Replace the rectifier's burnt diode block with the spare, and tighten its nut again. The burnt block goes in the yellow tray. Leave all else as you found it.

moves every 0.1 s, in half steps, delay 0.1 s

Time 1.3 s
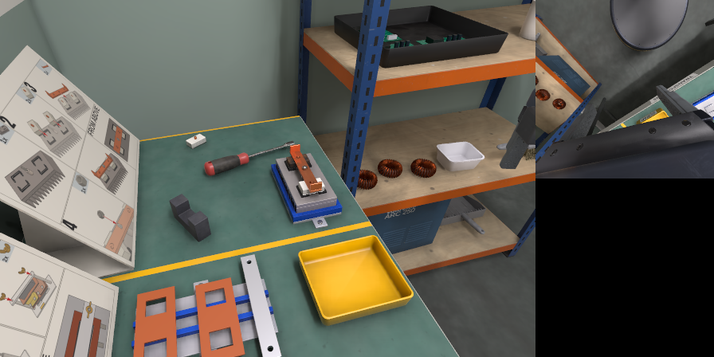C540 R584581335500600501488501401110e618464286

hold
B501498501
B504492504
B507484509
B511476513
B515468517
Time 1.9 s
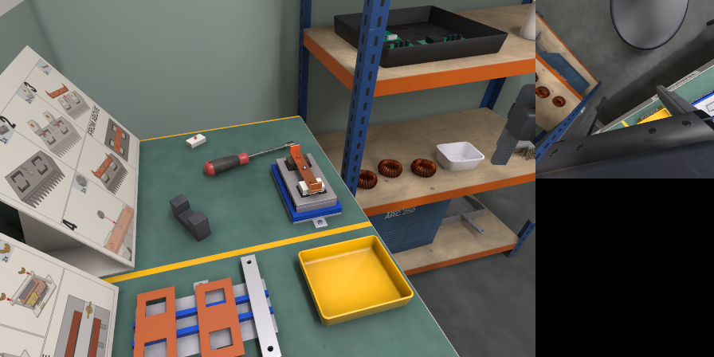C540 R581581338500600501489501401110e616464289

B519461521
B522455524
B524450527
B526446530
R500500500 B529441533
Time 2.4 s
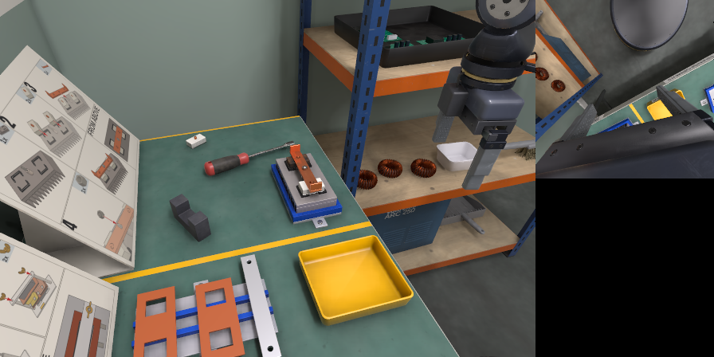C540 R565581356500600501498501400110e605464308

B530439534
B531437534
B531437534
B531437534
B530439533
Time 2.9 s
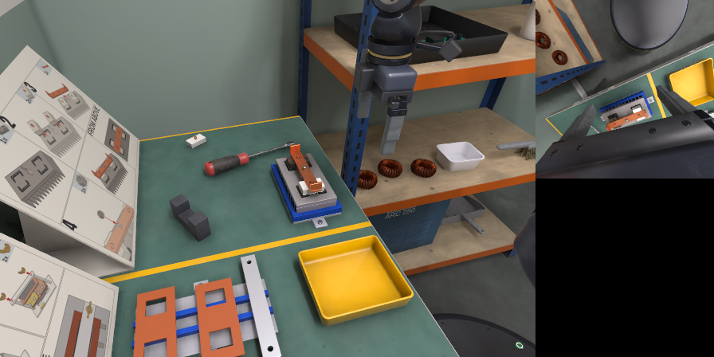C540 R539582379500600501511501401110e585464336

B529442532
B527445530
B524450528
B521455525
B519461521
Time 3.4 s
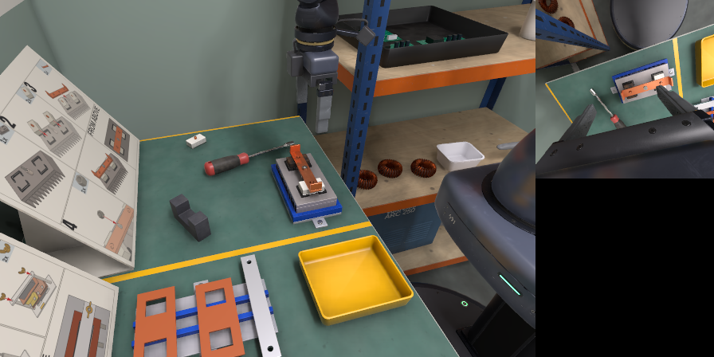C540 R512582397500600501523500403110e561464363

B515468517
B512476513
B508483509
B504491505
hold
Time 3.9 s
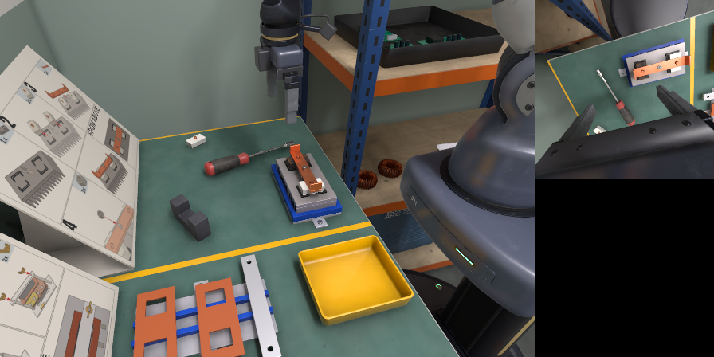C540 R501582403500600501527500404110e552464371

hold
hold
hold
R505500490500538500460
R512502481500578500460
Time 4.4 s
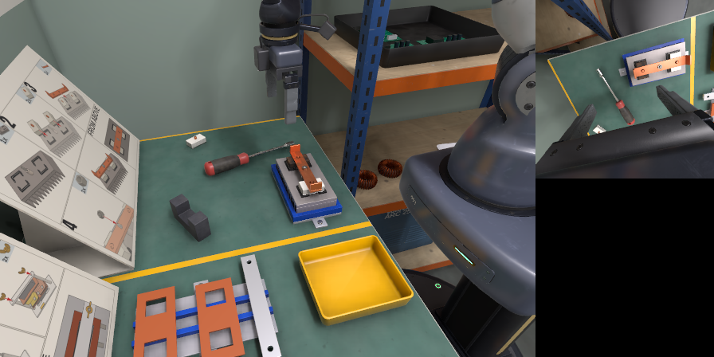C540 R501582403500600501524501403110e552464371

R514502475500592500460
R514502475500594500460
R514502475500594500460
R514502475500596500460
R514502475500596500462
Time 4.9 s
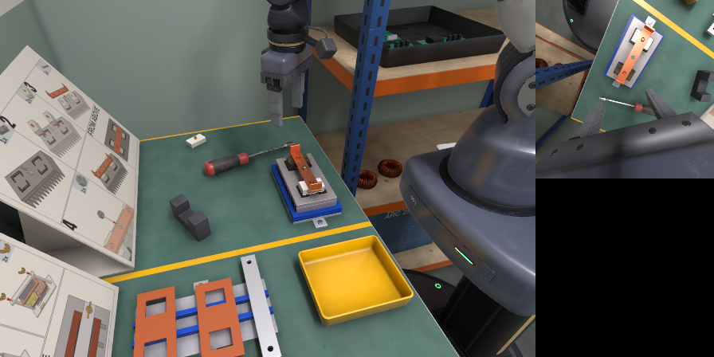C540 R505582396500600501442501419070e554462368

R512502476498594501500
R512502476498594501500
R512502476500596500500
R514504475500594500500
R514506475500596500500
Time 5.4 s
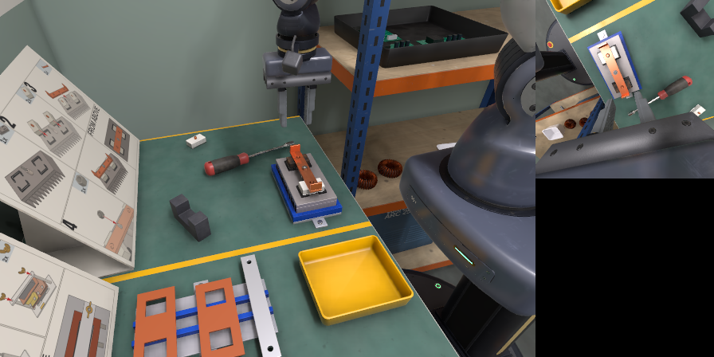C540 R508583390500600501400500495036e557461365

R512506476500596500500
R513506478500594500500
R513510478498596501500
R511512479498594501500
R509516484499592498500
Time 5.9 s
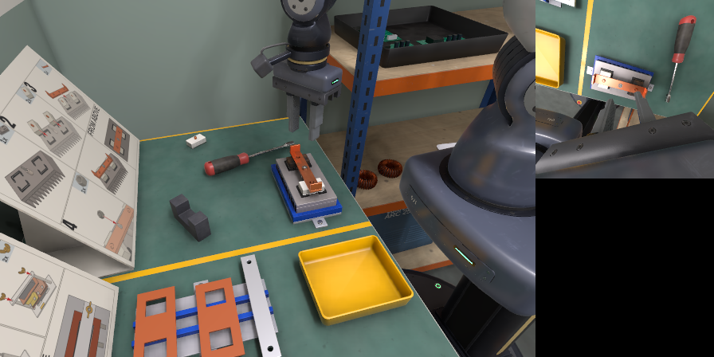C540 R512586383500600500434500575036e558460363

R506518489499584498500
R504512494500552500500
hold
hold
hold
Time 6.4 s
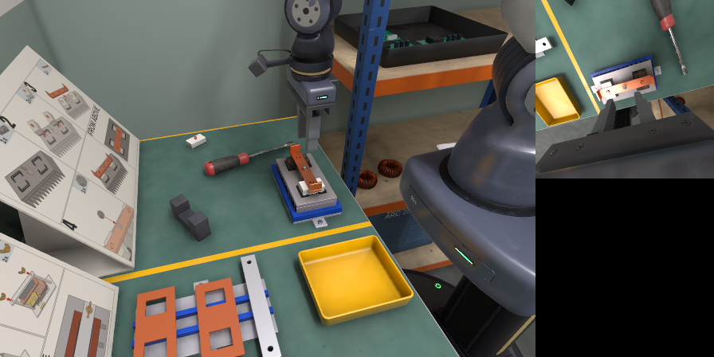C540 R513588381500600500476500597036e556460363

hold
R500522500500502500481
R498546501
R498560501500502500500
R498560501
R501546502
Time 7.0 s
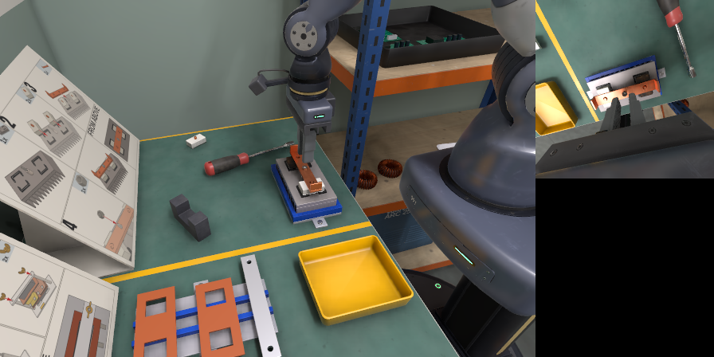C540 R512598381500600500478500597017e549464366

R503526501
R502510499
hold
R500500500
R500500500500500500483
hold
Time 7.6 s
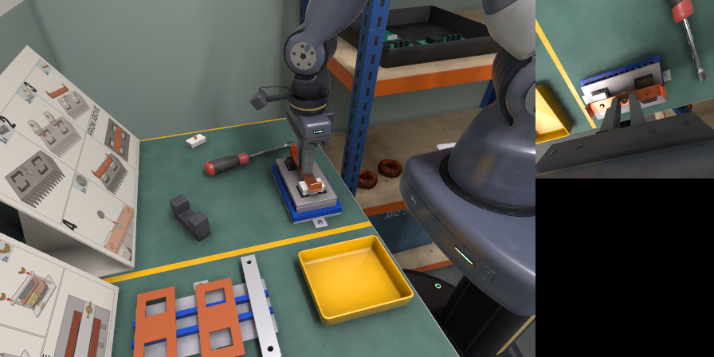C540 R512604381500600500478500597017e542467368

hold
hold
hold
hold
R501498502500458500500
R501498502500414500500
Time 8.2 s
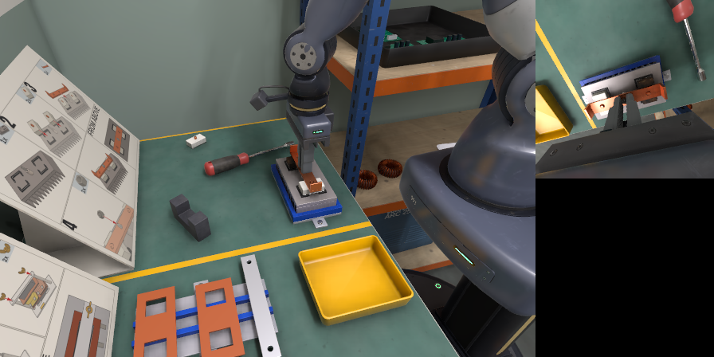C540 R512604381500600500474500597009e542468368

R500498500500398500500
R500498500501396502500
R500498500501396502500
R500498500500396500500
R502498499500396500500
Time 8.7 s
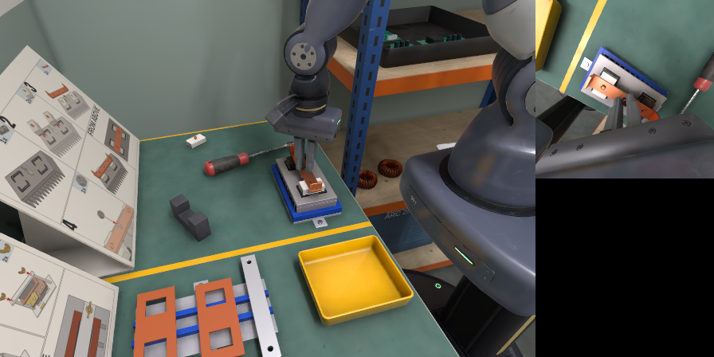C540 R512604381500600500406500534009e542467368

R502498499500396500500
R502498499500396500500
R502498499500396500500
R502498499500396500500
R502498499500396500500
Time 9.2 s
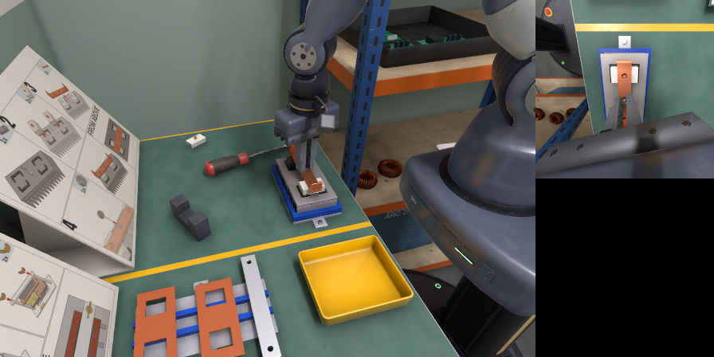C540 R512604381500600500419500441009e542467368

R502498499500394500500
R502498499500394500500
R503498501500396500500
R503498501500398500500
R500498500500396500500
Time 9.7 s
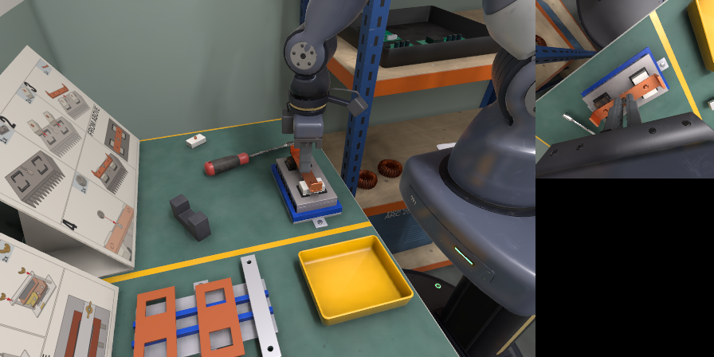C540 R512604381500600500504500400009e542467368

R500498500500396500500
R500498500500396500500
R501498502501396502500
R501498502501396502500
R500498500501396502500
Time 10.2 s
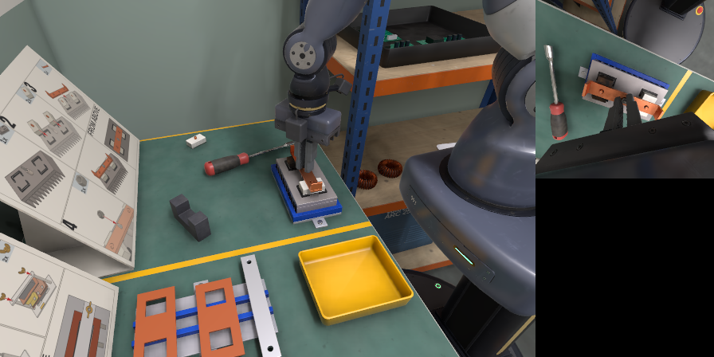C540 R512603381500600500585500447009e542467369

R500498500500394500500
R500498500501394502500
R500498500501396502500
R500498500501396502500
R500498500500396500500
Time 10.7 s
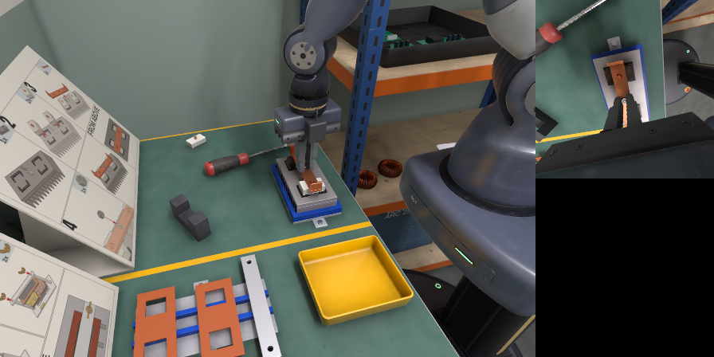C540 R512603381500600500586500550009e542467368

R500498500500404500500
R500498500500440500500
R500498500501478502500
hold
hold
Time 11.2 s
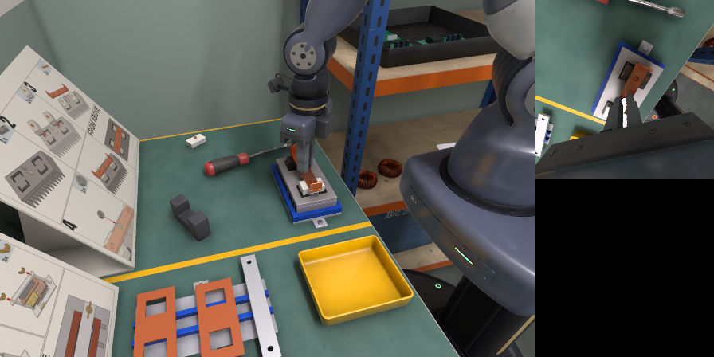C540 R512603381500600500555500584009e542467368

hold
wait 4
R500496500500500500510
R500496500500500500506
hold
hold
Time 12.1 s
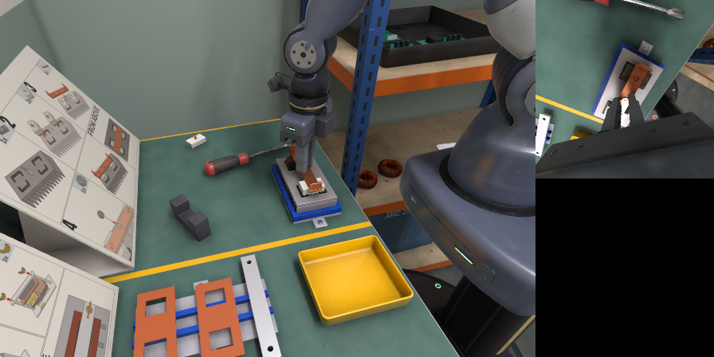C540 R512603381500600500555500584015e543467368

R500500500500524500500
R500500500500566500500
R502500499500596500500
R502500499499608498500
R501500502499608498500
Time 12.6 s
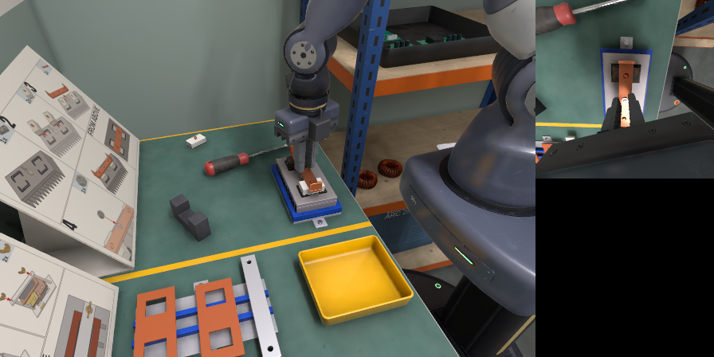C540 R512603381500600500589500545015e543467368

R501500502500606500500
R502500499500606500500
R502500499500608500500
R500500500500608500500
R500498500500606500500
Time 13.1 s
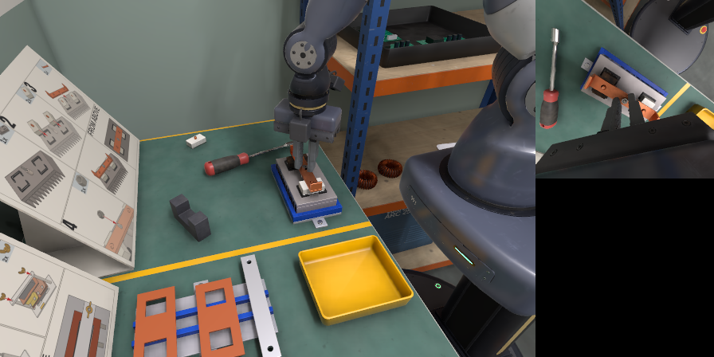C540 R512603381500600500585500448015e542467368

R500498500500606500500
R500500500500606500500
R500500500500608500500
R502500499499608498500
R502498499499608498500
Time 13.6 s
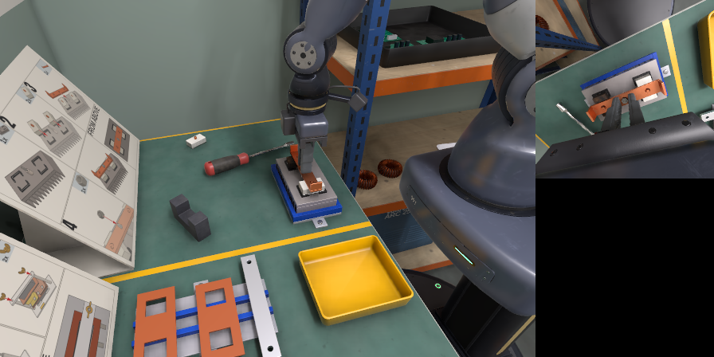C540 R512603381500600500492500400015e542467368

R500500500500606500500
R500500500500606500500
R502500499500608500500
R500498500500608500500
R500498500500608500500
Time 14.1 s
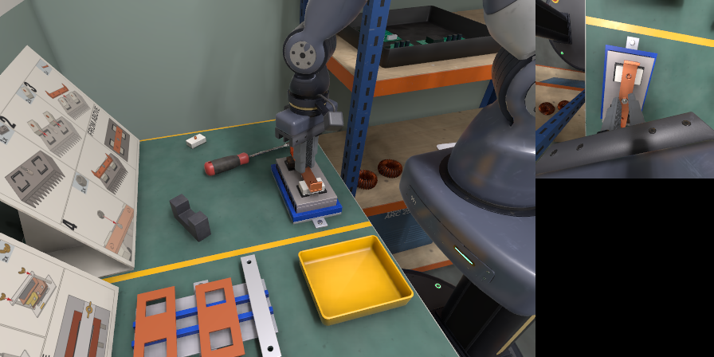C540 R512603381500600500411500453015e542467368

R501500502500606500500
R503500501500606500500
R502500499500608500500
R500500500500606500500
R500500500500608500500
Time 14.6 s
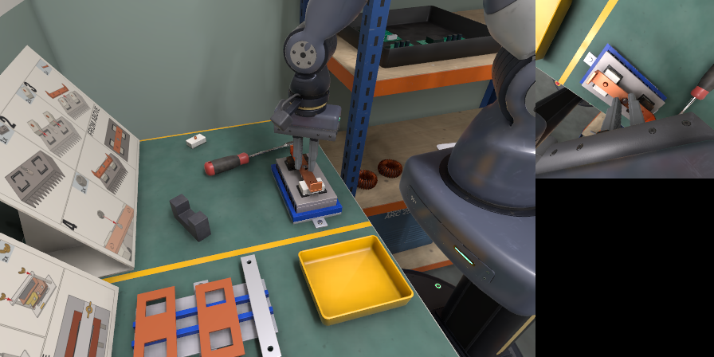C540 R512603381500600500409500541015e543467368

R500498500500608500500
R500498500500584500500
R500500500500540500500
hold
hold
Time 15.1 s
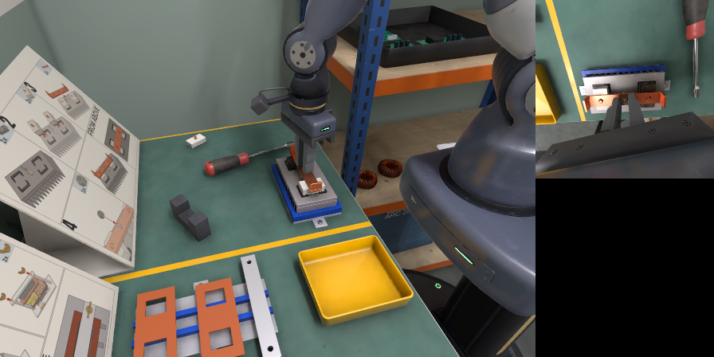C540 R512603381500600500455500589015e543467368

R502498499500500500485
hold
hold
R500500500
R500500500500474500500
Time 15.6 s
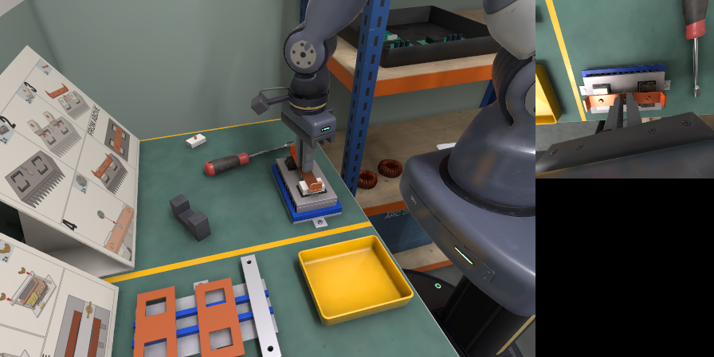C540 R512603381500600500455500589009e543467368

R500500500500432500500
R500500500500404500500
R500500500500394500500
R500500500501394502500
R500500500501394502500
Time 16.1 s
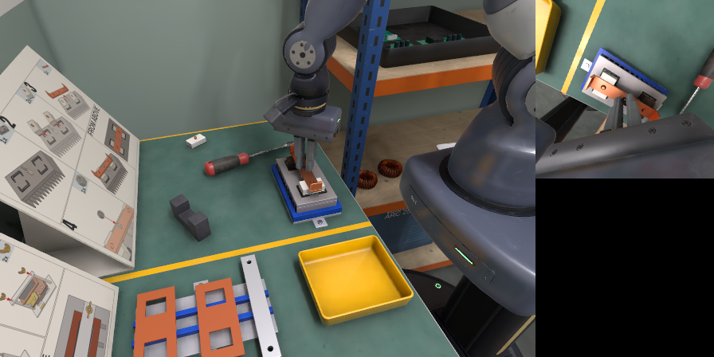C540 R512603381500600500407500537009e543467368

R500500500500392500500
R500500500500392500500
R500500500500394500500
R500500500500394500500
R500500500500394500500
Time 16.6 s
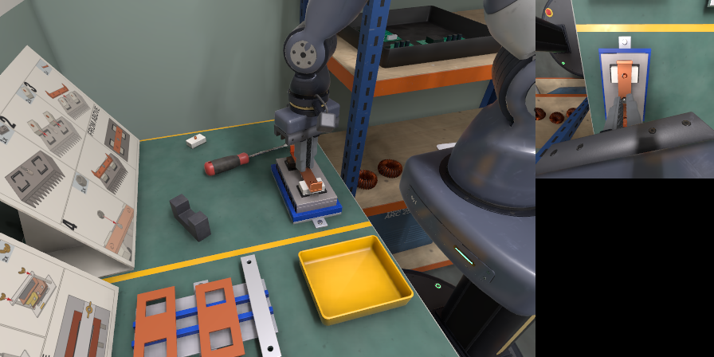C540 R512603381500600500425500434009e543467368

R500500500500392500500
R500500500500392500500
R500500500500392500500
R500500500498392501500
R500500500498394501500
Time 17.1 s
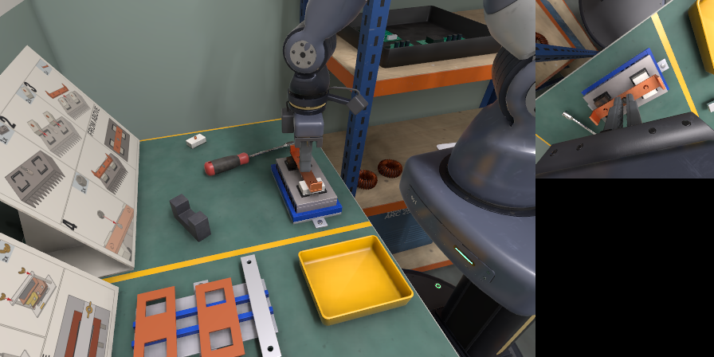C540 R512603381500600500507500400009e543467368

R500500500501394502500
R500500500501392502500
R500500500500392500500
R500500500500394500500
R500500500501392502500
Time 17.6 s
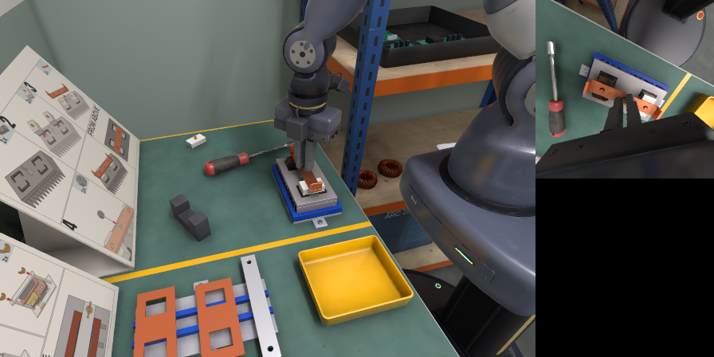C540 R512603381500600500588500452009e543467368

R500500500501392502500
R500500500500394500500
R500500500500394500500
R500500500501392502500
R500500500501392502500
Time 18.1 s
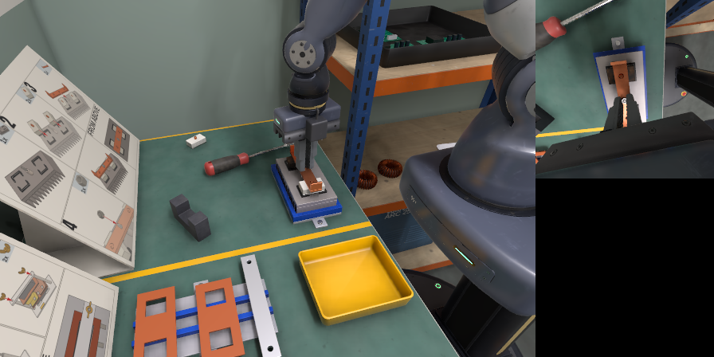C540 R512603381500600500587500549009e543467368

R500500500500416500500
R500500500500460500500
hold
hold
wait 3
R500502500
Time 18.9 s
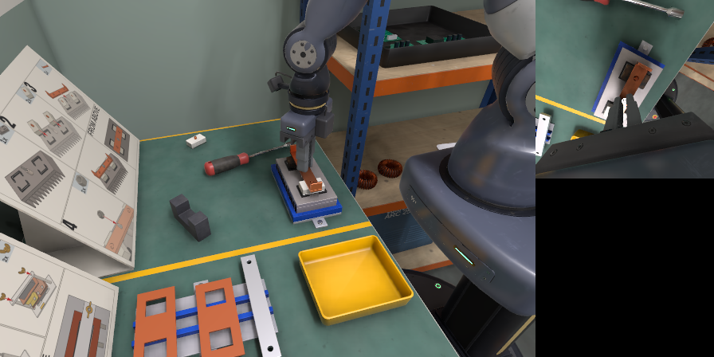C540 R512603381500600500555500583009e543467368

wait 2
R500502500498498501510
R500502500498498501506
R501502502500500500500
hold
R502500499500524500500
R502500499500566500500
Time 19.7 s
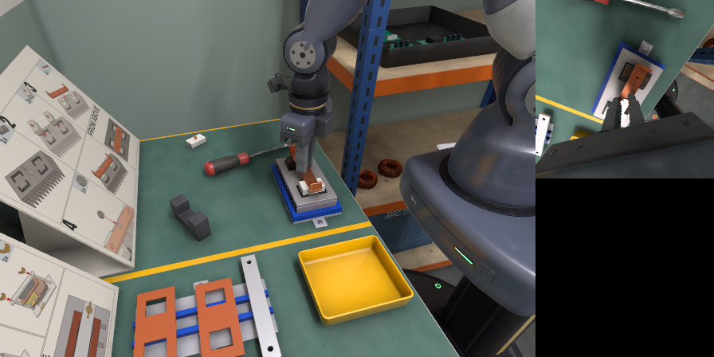C540 R512603381500600500555500584015e542467368

R500498500500596500500
R500498500500606500500
R500500500500608500500
R502500499499608498500
R500500500499608498500
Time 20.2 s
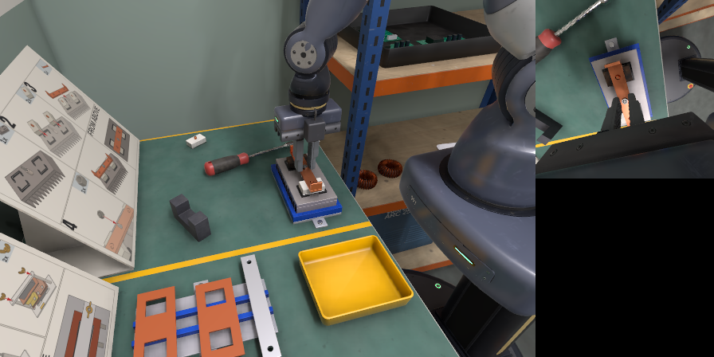C540 R512603381499600500599500517015e543467368

R500500500500608500500
R502500499500608500500
R502498499500606500500
R500498500499608498500
R500500500499608498500
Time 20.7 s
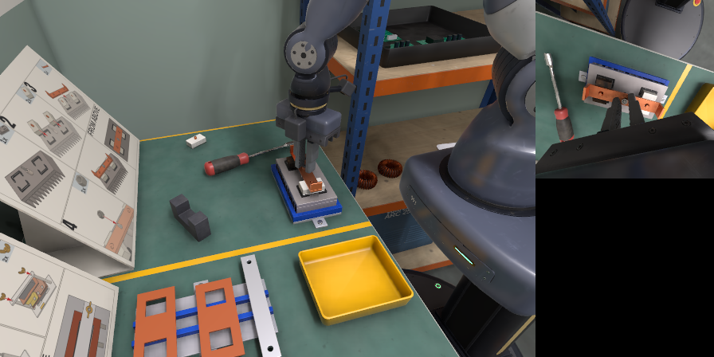C540 R512603381500600500567500425015e543467368

R500500500500606500500
R500500500500608500500
R500500500500608500500
R501500502500606500500
R502498499500606500500
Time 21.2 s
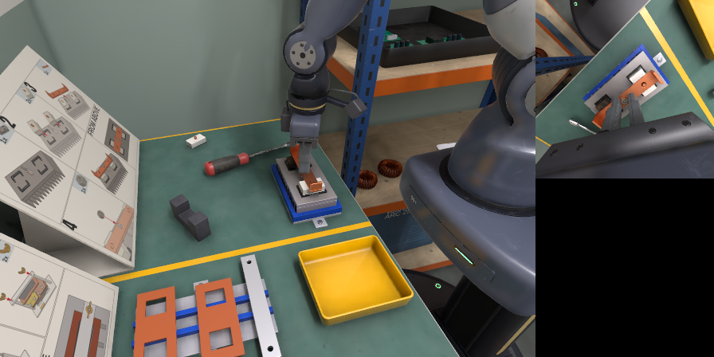C540 R512603381500600500472500404015e542467368

R502498499500608500500
R500500500500608500500
R500500500500608500500
R500500500500608500500
R502500499498606501500
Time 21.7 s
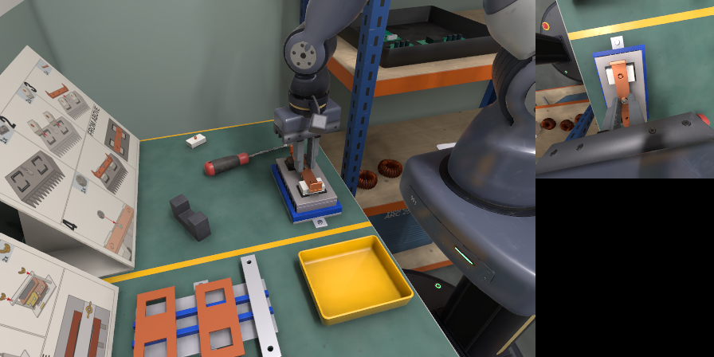C540 R512603381500600500404500472015e542467368

R500500500498608501500
R501498502499608498500
R500498500499606498500
R502500499500606500500
R502500499500584500500
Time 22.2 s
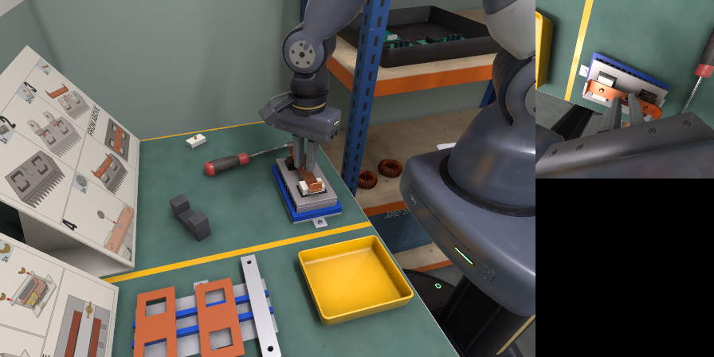C540 R512603381500600500425500566015e542467368

R500500500500540500500
hold
hold
R502498499500500500485
hold
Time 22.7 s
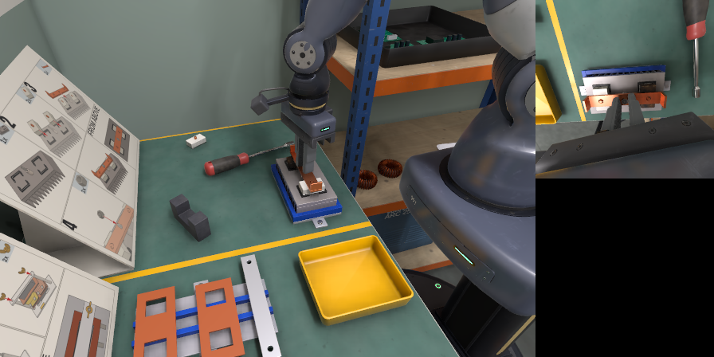C540 R512603381500600500455500589015e542467368

hold
hold
R501500502500476500500
R501500502500432500500
R500500500500402500500
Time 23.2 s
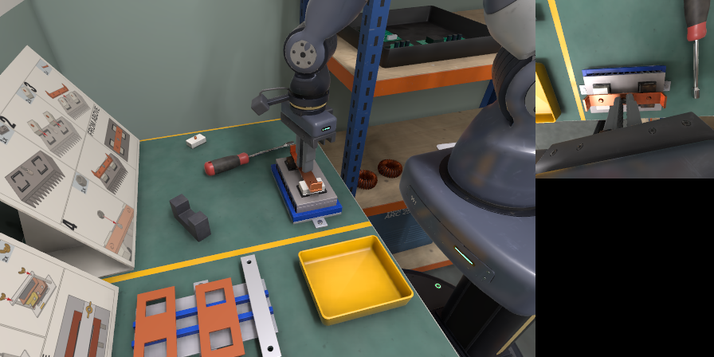C540 R512603381500600500449500586009e543467368

R500500500500394500500
R500500500501392502500
R500500500501392502500
R500500500500394500500
R500500500500392500500
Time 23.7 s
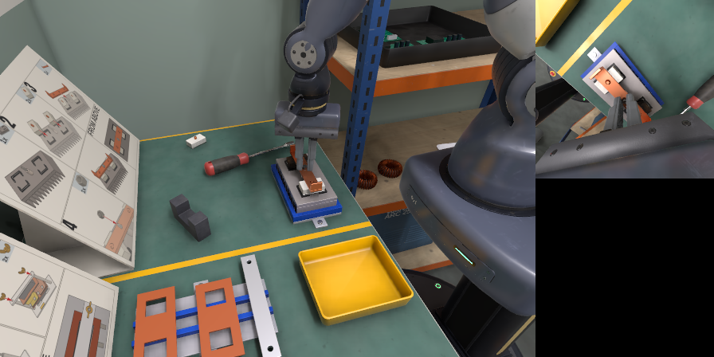C540 R512603381500600500400500508009e543467368

R500500500500392500500
R500500500500394500500
R500500500500394500500
R500500500500392500500
R500500500499392503500
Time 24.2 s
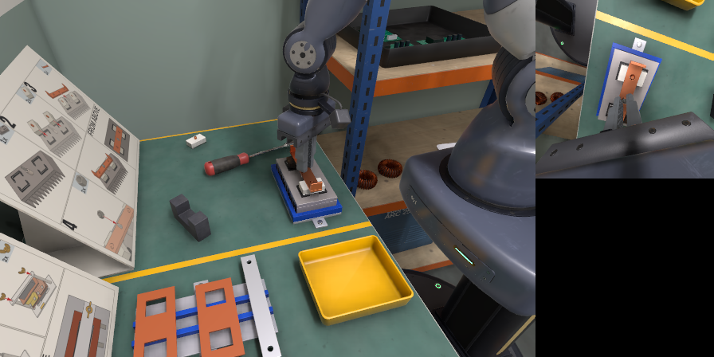C540 R512603381500600500441500420009e543467368

R500500500499392503500
R500500500500392500500
R500500500500392500500
R500500500500394500500
R500500500501394502500
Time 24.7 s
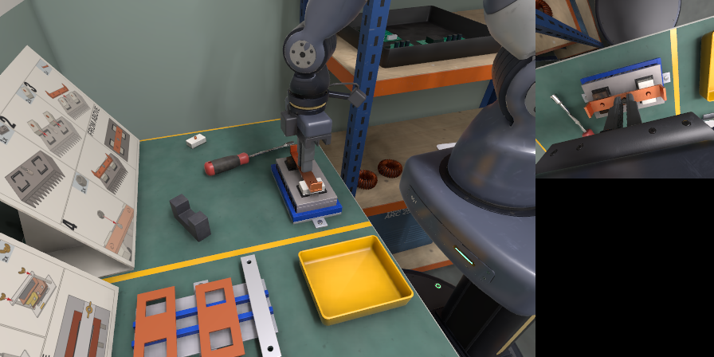C540 R512603381500600500546500411009e543467368

R500500500501394502500
R500500500500394500500
R500500500500392500500
R500500500501392502500
R500500500501392502500
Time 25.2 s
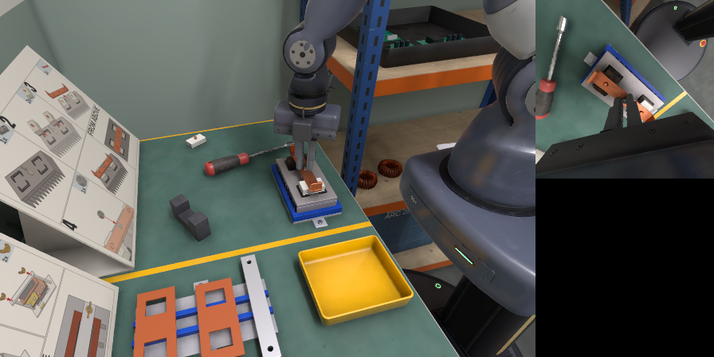C540 R512603381500600500598500481009e543467368

R500500500500394500500
R500500500500394500500
R500500500500392500500
R500500500500416500500
R500500500500460500500
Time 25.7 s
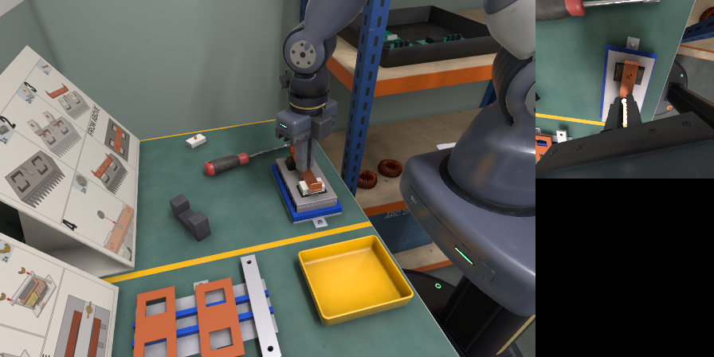C540 R512603381500600500569500572009e543467368

hold
hold
R500500500498500501510
R500500500498500501506
hold
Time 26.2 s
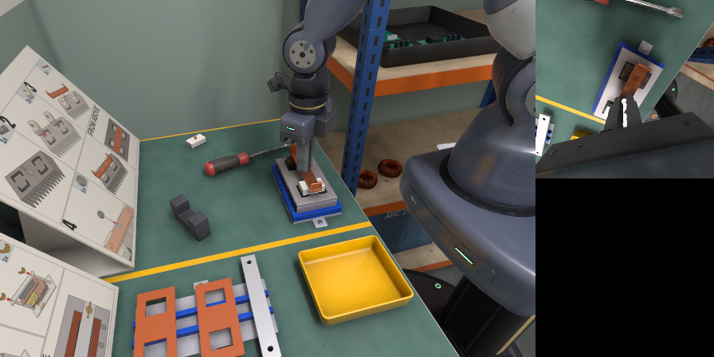C540 R512603381500600500555500584009e543467368

hold
hold
hold
R503500501500506500500
R503500501500544500500
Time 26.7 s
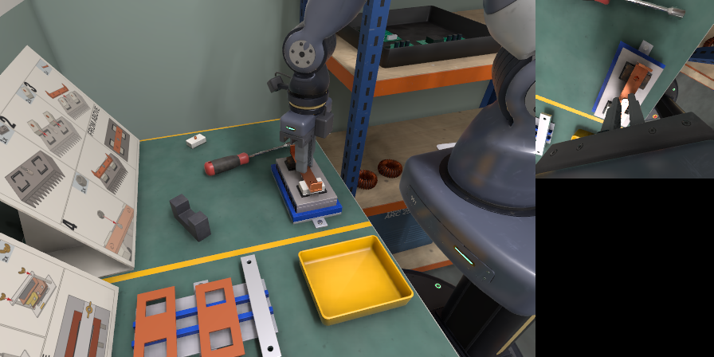C540 R512603381500600499555500584015e543467368

R500498500502584499500
R500498500502602499500
R500500500500608500500
R502500499500608500500
R502500499500608500500
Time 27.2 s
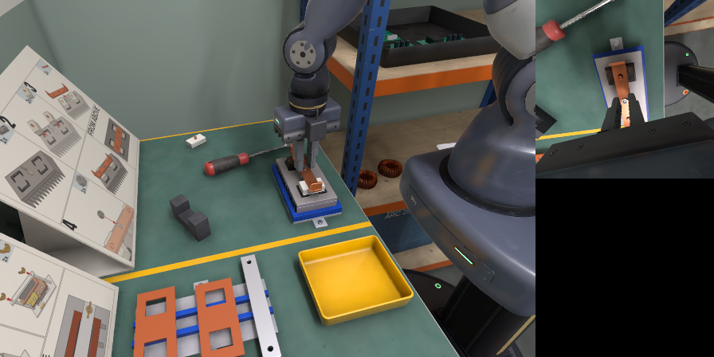C540 R512603381500600500597500526015e543467368

R500500500500608500500
R500500500500606500500
R500498500499608498500
R502498499499608498500
R500500500500606500500
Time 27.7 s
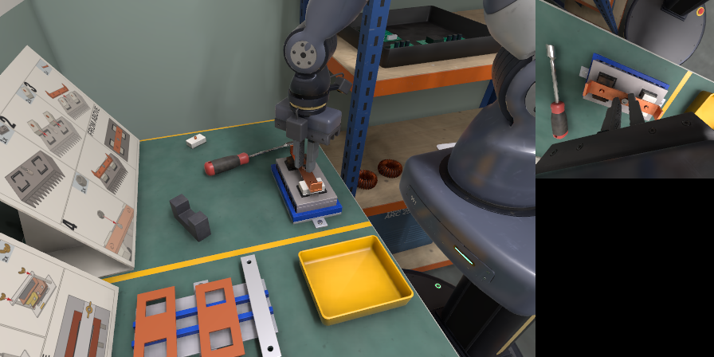C540 R512603381500600500574500432015e543467368

R500500500500608500500
R500500500500608500500
R500500500500608500500
R502500499500606500500
R502498499500608500500
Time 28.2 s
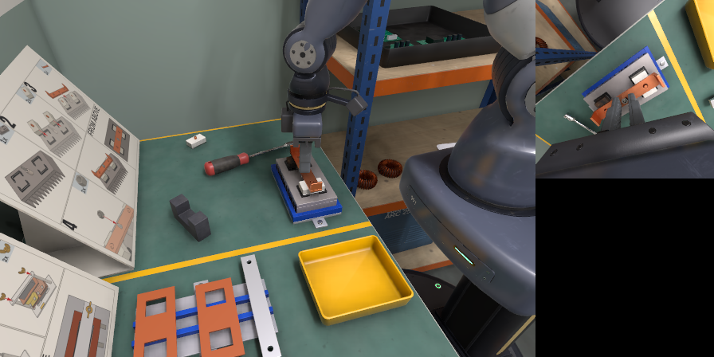C540 R512603381500600500472500404015e543467368

R500498500500608500500
R500500500500606500500
R500500500500606500500
R502500499500608500500
R503500501498608501500
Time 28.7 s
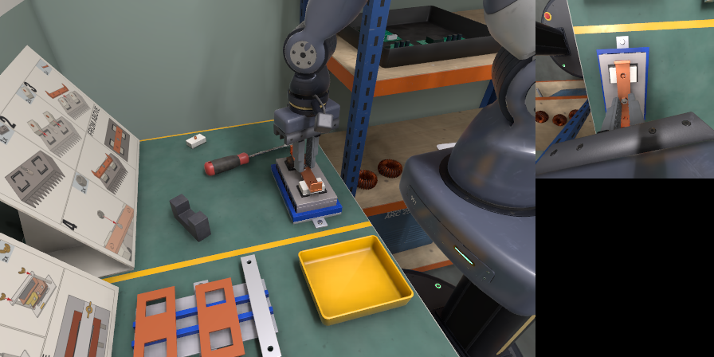C540 R512603381500600500407500462015e543467368

R501500502498606501500
R500498500500606500500
R500498500499606498500
R502500499499606498500
R500500500500600500500
